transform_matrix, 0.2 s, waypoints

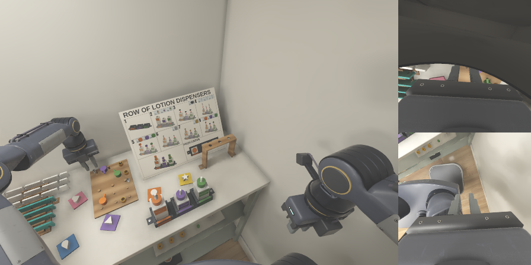R 169 -269 240, 0 0 -100, 0 -100 0, 20. L 594 358 49, 0 0 -100, 38 -92 0, 22. Base. Camera 53 -14 697, 71 -13 -69, -17 -98 0
right matrix: 1.000 -0.004 -0.002 0.169 -0.004 -1.000 -0.002 -0.269 -0.002 0.002 -1.000 0.240; gripper: 0.020
left matrix: 0.923 0.384 -0.002 0.594 0.384 -0.923 0.003 0.358 0.000 -0.004 -1.000 0.049; gripper: 0.022
base: 0.000 0.000 0.000

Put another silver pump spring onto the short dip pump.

right matrix: 1.000 -0.003 0.000 0.169 -0.003 -1.000 0.001 -0.270 0.000 -0.001 -1.000 0.240
left matrix: 0.923 0.384 -0.002 0.594 0.384 -0.923 0.003 0.358 0.000 -0.004 -1.000 0.027
